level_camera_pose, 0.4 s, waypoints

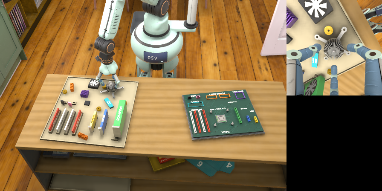R -219 1103 1109, 0 100 0, 97 0 24, 69, tips 0 -43 147, 37 21 146, -37 21 146. Base. Camera 1176, -3 74 67, 100 4 0
R445776527500600500597500524069t500500500i500500500m500500500 B500500500

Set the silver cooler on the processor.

R445782527501600499597499523069 B499500500
